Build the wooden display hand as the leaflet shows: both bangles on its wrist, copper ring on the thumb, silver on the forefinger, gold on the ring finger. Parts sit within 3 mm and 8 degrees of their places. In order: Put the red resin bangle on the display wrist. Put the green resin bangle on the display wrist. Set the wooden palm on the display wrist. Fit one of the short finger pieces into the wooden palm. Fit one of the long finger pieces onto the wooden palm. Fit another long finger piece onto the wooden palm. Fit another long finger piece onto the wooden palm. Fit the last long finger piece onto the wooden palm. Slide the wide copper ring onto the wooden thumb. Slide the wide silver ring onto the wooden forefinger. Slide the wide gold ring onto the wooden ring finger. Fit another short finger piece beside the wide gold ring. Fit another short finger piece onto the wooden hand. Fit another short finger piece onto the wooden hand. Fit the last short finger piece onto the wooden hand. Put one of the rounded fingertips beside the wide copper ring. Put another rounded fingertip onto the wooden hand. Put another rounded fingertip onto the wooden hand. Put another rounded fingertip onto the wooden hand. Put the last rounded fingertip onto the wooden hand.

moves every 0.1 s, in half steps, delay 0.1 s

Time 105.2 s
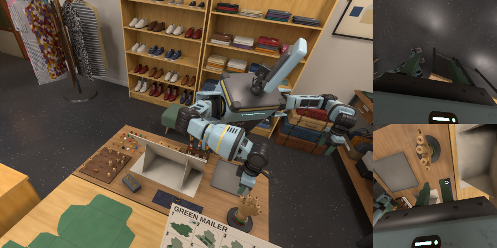C537 R574659360497600501461500408026e512607404 L724670442500600500490500401071e751625513

hold
hold
B500498497
B500494493
B499490488
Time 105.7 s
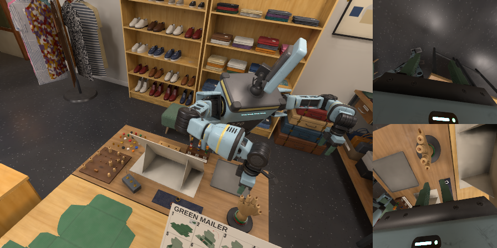C537 R573659360497600501461500408026e512607404 L724670441500600500489500401071e750625513

B499487482
B499483477
B498479473
B498476469
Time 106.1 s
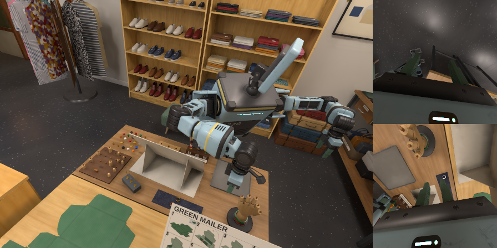C537 R560659361497600501456500410026e501607408 L715670434500600500484500401071e745625504

B498473464
B497470461
B497468458
B497467455
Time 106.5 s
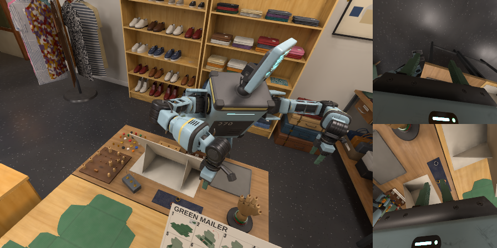C537 R533659364497600501447500415026e480607417 L695670421500600500474500403071e732625487

B496465453
B496463451
B496462450
B496462450
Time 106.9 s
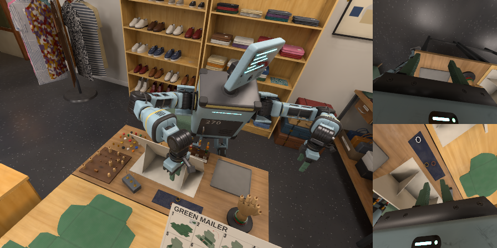C537 R499659373498600502435500424026e453607433 L666670406500600500461500408071e713625467

B496462450
B496462450
B496463451
B496464453
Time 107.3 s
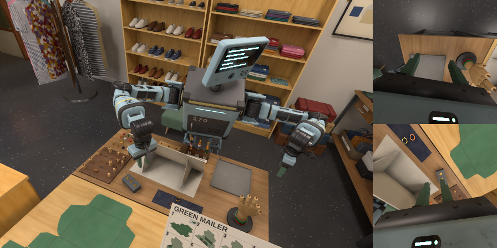C537 R463659388498600502424500435026e427607454 L633670395500600500447500415071e689625448

B497466455
B497468457
B497471461
B498473464
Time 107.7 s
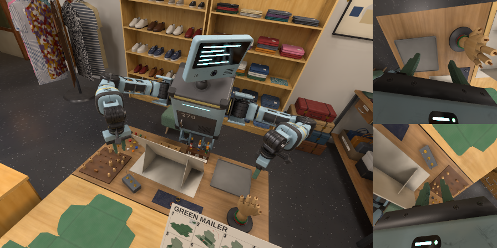C537 R432659406498600502416500446026e406607477 L602669390500600500436500423071e665625434

B498476468
B498479472
B499483477
B499487482
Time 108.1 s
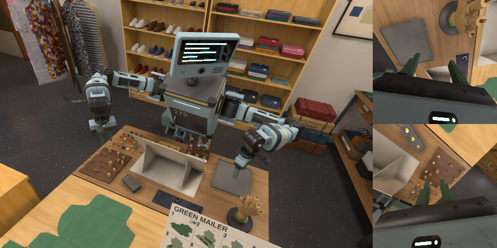C537 R412659422499600502411500454026e393607495 L580670389500600500429500430071e646625427

B499490487
B500494492
hold
hold
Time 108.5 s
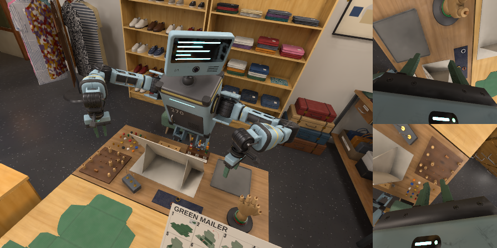C537 R404659429499600502409500458026e388607503 L571669389500600500426500433071e638625424

hold
hold
hold
hold
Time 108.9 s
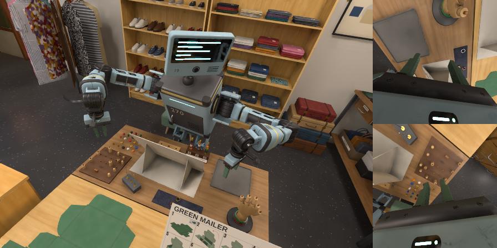C537 R405659429499600502409500458026e388607503 L571670389500600500426500433071e638625424

hold
R502504500
R504520501
R507542504
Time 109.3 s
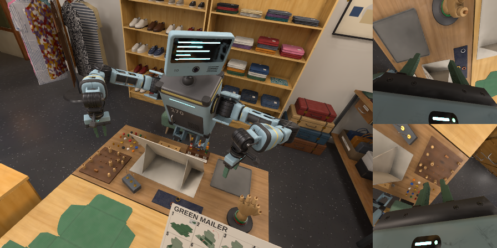C537 R405659429499600502409500458026e388607503 L571670389500600500426500433071e638625424

R509570504498498500500
R509594504
R505604503499498498500
R504606501499496498500e493542496
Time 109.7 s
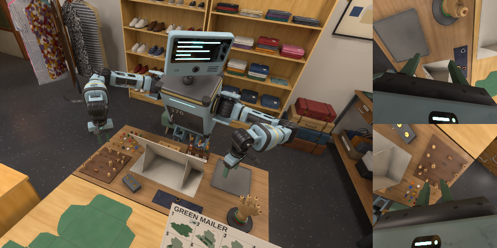C537 R406674430499600502410500457026e387613503 L571670389500600500426500433071e638625424

R502606500e496540493
R502602500498498500500e498538491
R502582500
R500556500
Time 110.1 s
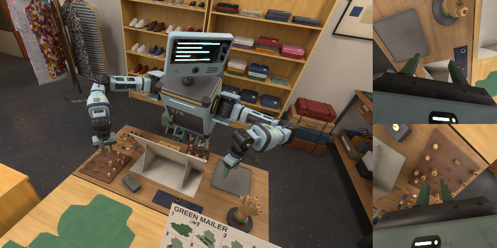C537 R407697430500600501410500456026e386622500 L571670389500600500426500433071e638626424

R501534502498500500500
hold
hold
hold
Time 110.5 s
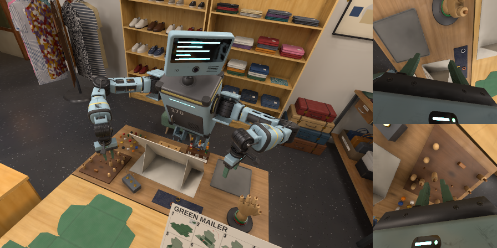C537 R407705430500600500410500455026e386626500 L571670389500600500426500433071e638625424

hold
R502520499
R503540497
R502550499
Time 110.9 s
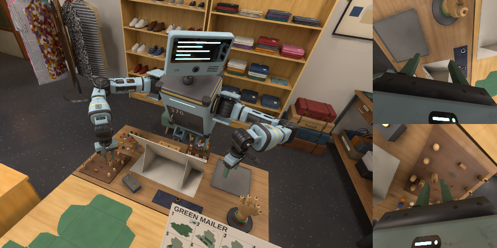C537 R407707430500600500410500455026e386626499 L571670389500600500426500433071e638625424

R500544500
R500526500500498500500
R502508500
hold
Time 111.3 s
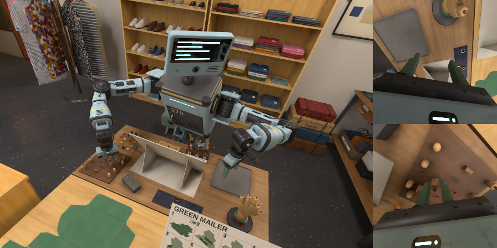C537 R407715429500600500411500455026e386631497 L571670389500600500426500433071e638625424

hold
R500500500500500500474
hold
hold
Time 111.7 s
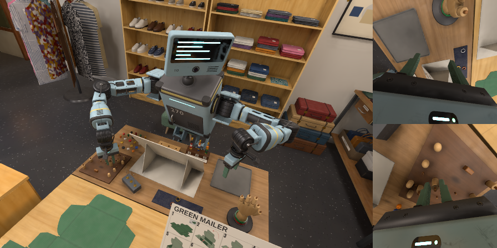C537 R407715429500600500411500455017e386631498 L571670389500600500426500433071e638625424

hold
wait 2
R500484500
R500464500
R500440498502502500500
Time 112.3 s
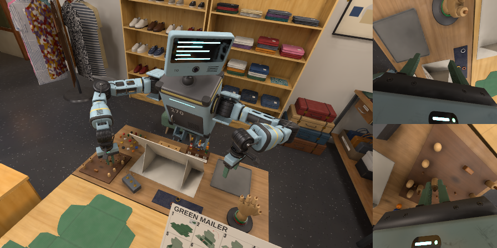C537 R407714429500600500411500455016e386630498 L571670389500600500426500433071e638625424

R501422494504502501500e502460500
R505410489506502501500e508450494
R510404484505502503500
R514400477503502503500
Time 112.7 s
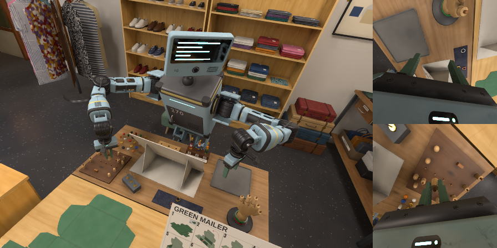C537 R408698429499600502410500456016e387622498 L571670389500600500426500433071e638626424

R515406475506502501500
R516406469506500501500
R520408464505500503500
R522410462503502503500
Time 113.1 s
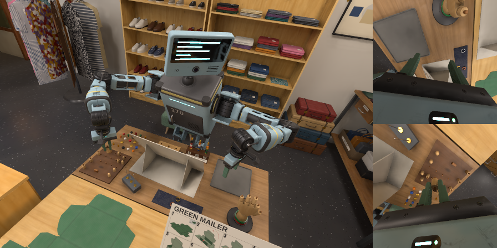C537 R411677423498600505410501457016e391613493 L571670389500600500426500433071e638625424

R525412461503502503500e541458461
R524414463504502501500e546458456
R522418464504502501500e547462461
R518436471503500503500
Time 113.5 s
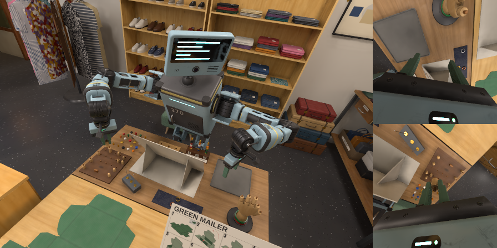C537 R417657415496600508409500458016e400605485 L571669389500600500426500433071e638625424

R511458480501500502500
R504480491
R500494498
hold
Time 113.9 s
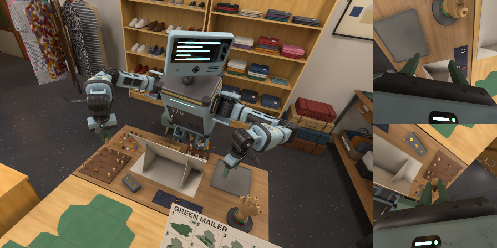C537 R419647410496599510409500458016e406600480 L571670389500600500426500433071e638625424

hold
hold
B500502503
B500506508
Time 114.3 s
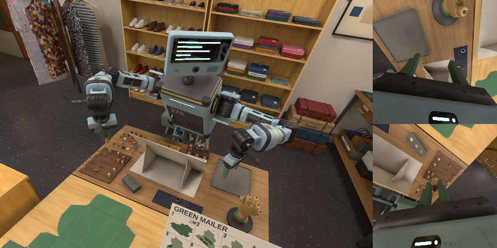C537 R419647410496599510409500458016e406600480 L571670389500600500426500433071e638625424

B501510514
B501514519
B501518524
B501521529
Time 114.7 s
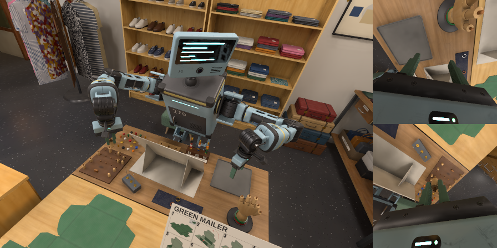C537 R429647403495599510411500454016e411600473 L581669389500600500429500430071e645625426

B501524534
B501528538
B501531541
B501533544
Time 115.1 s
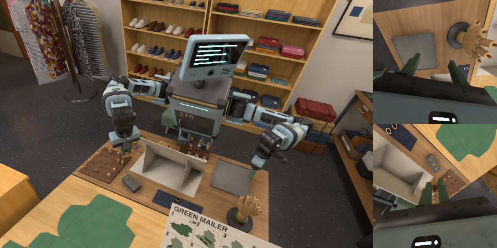C537 R451647388494599509417500445016e425600457 L604669390500600500437500423071e663625434

B501534547
B501536550
B501537552
B501538553
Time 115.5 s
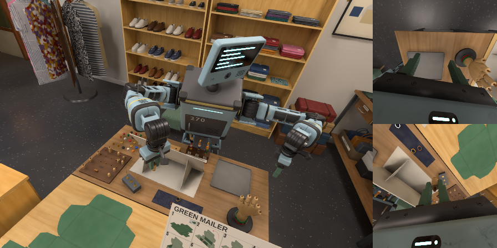C537 R485647372493599508426500433016e449600437 L636669396500600500449500414071e687625448

B501538552
B501538552
B501538552
B501536550
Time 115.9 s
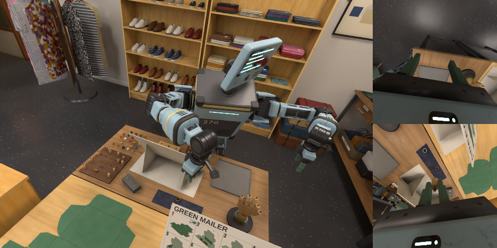C537 R524647360492599507437500422016e478600419 L670670408500600500463500407071e712625467

B501535548
B501533545
B501531542
B501528539
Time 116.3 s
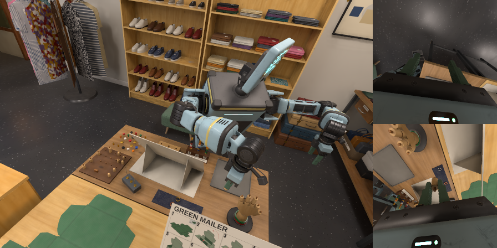C537 R561647355491599506449500414016e507600406 L697670424500600500477500403071e731625488

B501525535
B501522530
B501518525
B500514520
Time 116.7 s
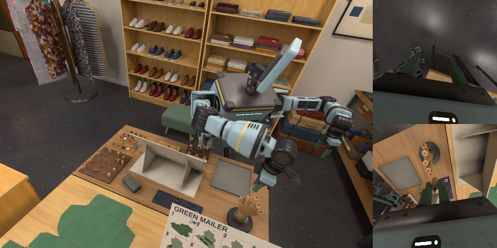C537 R586647355490599505458500409016e529600400 L716670437500600500487500401071e743625506

B500510514
B501507509
hold
hold
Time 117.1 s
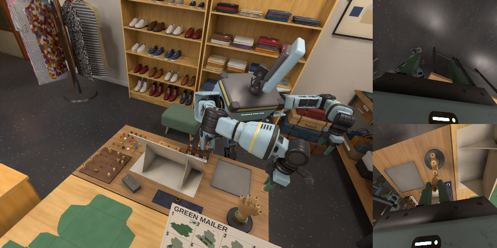C537 R596647356490599504462500408016e539600398 L722670442500600500491500400071e748625514

hold
hold
hold
hold
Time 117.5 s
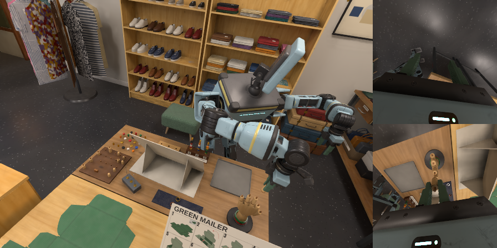C537 R596647356490599504461500408016e539600398 L722669442500600500491500400071e748625514

hold
hold
R507516498
R516534494501502502500
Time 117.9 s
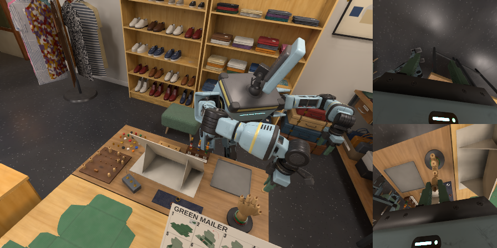C537 R596647355490599504461500408016e539600397 L722669442500600500491500400071e748625514

R523558489502504507500
R526572488502504507500
R517568492501504504500
R505548497
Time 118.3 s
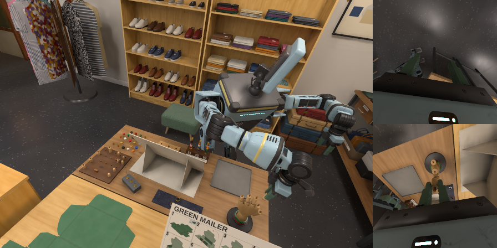C537 R601660353486599506459500409016e545606395 L722670442500600500491500400071e748625514

R498524501
R498508501500500500500
hold
hold
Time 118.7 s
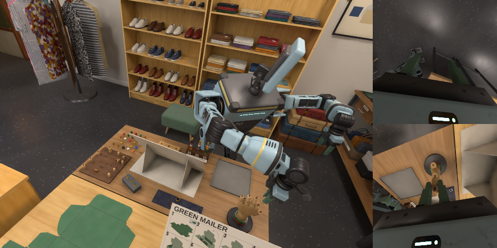C537 R601665353486599506458500409016e546609394 L722669442500600500491500400071e748625514

hold
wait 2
R498510501
R496520501500500498500
R493526502
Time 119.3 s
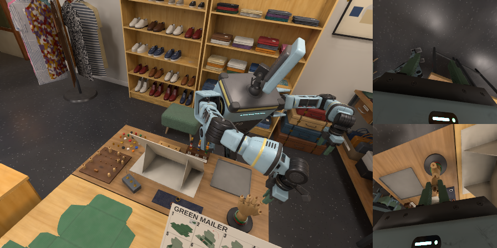C537 R601666353486599506458500409016e546610394 L722670442500600500491500400071e748625514

R496522501
R496520501
R498518501
R498520501
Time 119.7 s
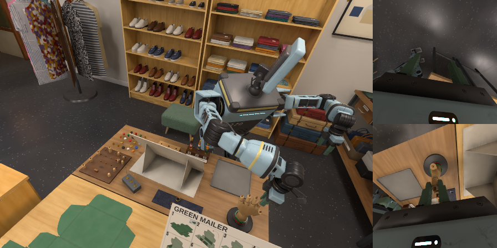C537 R600671354487599506458500409016e544612394 L722670442500600500491500400071e748625514

R500518502
R500512500
hold
hold
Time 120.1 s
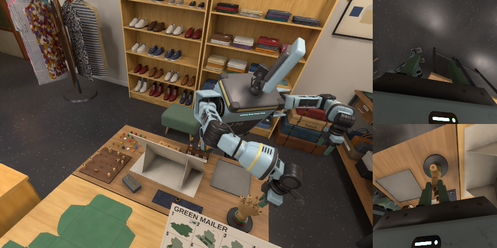C537 R599674354487599506458500409016e543613393 L722669442500600500491500400071e748625514

hold
R500500500
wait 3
R500500500500500500510
hold
hold
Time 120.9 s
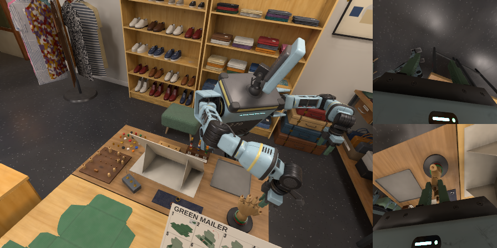C537 R599674354487599506458500409023e543613393 L722670442500600500491500400071e748625514

hold
hold
hold
R502482499
R503462497
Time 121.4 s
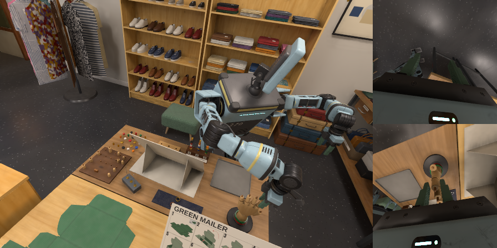C537 R599673354487599507458500409026e544613393 L722670442500600500491500400071e748625514

R498442500
R486434505500500498500
R460434512499500496500
R434446524497500495500
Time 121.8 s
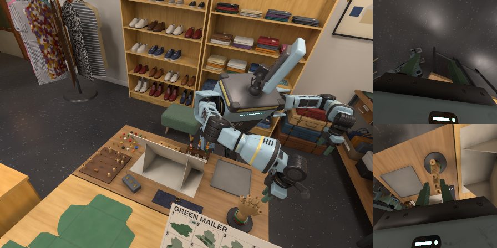C537 R598660354488599506458501409026e543608395 L722670442500600500491500400071e748625514

R416456530497500495500
R411464533499500496500
R411470533499500496500e400488534
R411474533497500495500e403492539
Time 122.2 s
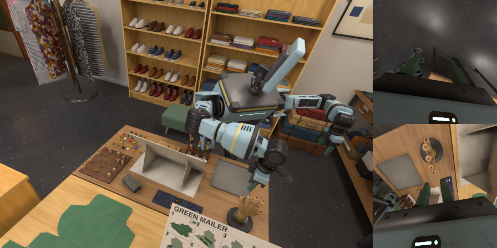C537 R580651361492600504459500409026e523604399 L722670442500600500491500400071e748625514

R409478534499500496500e404502544
R407478534499500496500e409508547
R407478534499500496500
R409480534499502496500
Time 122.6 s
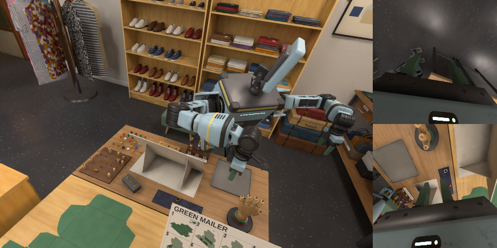C537 R560646368495600502459500409026e502603409 L722670442500600500491500400071e748625514

R411480533499500496500
R416482530499500496500
R436486525499500498500
R456490518499500498500
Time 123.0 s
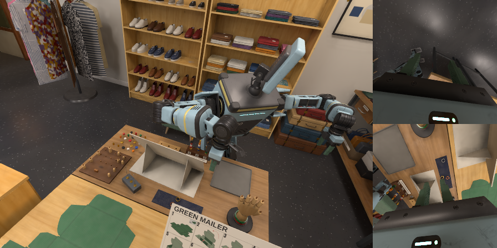C537 R541642375499600500458500409026e485609420 L722669442500600500491500400071e748626514

R478494507
hold
hold
hold
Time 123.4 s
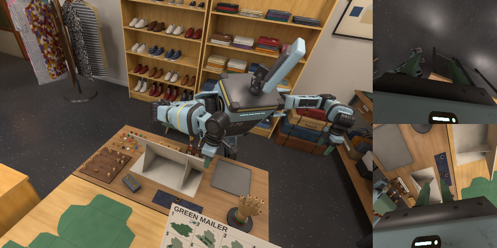C537 R537641377500600500458500409026e481611424 L722670442500600500491500400071e748626514

hold
B499499499
B499497497
B498494495
B496491492
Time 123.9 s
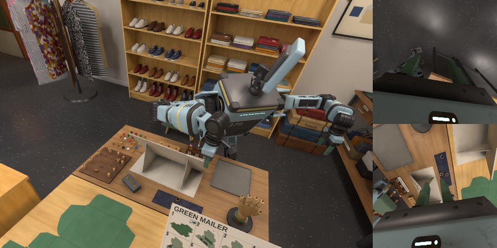C537 R536641377500600500458500409026e480611424 L721670442500600500490500400071e748626513

B495489490
B494486488
B494484487
B493482484
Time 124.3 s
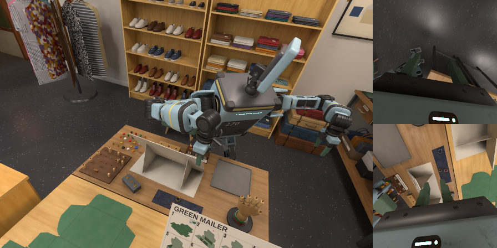C537 R527641380500600500456500410026e473611428 L714670439500600500487500401071e743625510

B491480482
B490478480
B489476479
B489474477
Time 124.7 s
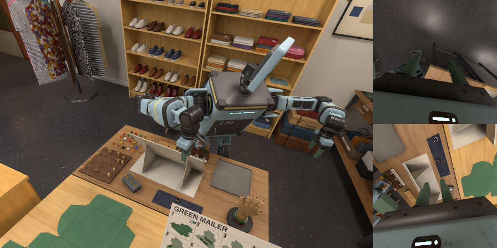C537 R511641385500600500451500413026e460611436 L701670434500600500482500402071e733626503

R500502500 B488472476
B487471474
B486469472
B486467471
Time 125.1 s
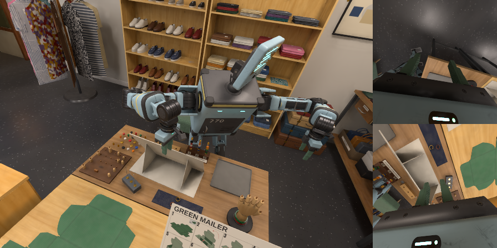C537 R490642393500600500445500417026e442611449 L683670428500600500475500403071e720625495

B485466470
B484465469
B484464467
B484463467
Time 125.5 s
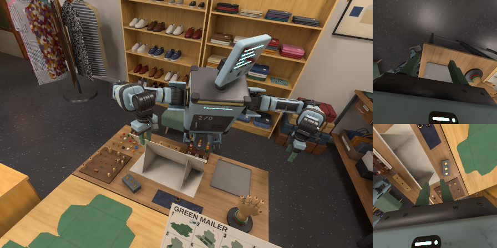C537 R463642406500600500437500422026e421611466 L659670424500600500466500406071e702625487

B483462466
B483461466
B483461465
B482461465
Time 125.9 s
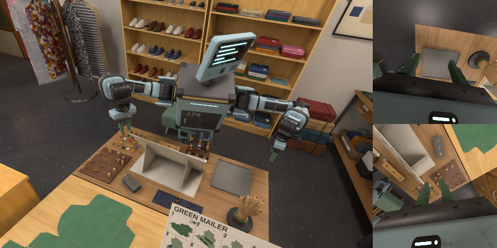C537 R436642424500600500429500429026e400611487 L632670421500600500457500410071e681625479

B482461465
B482460465
B483460465
B483461465
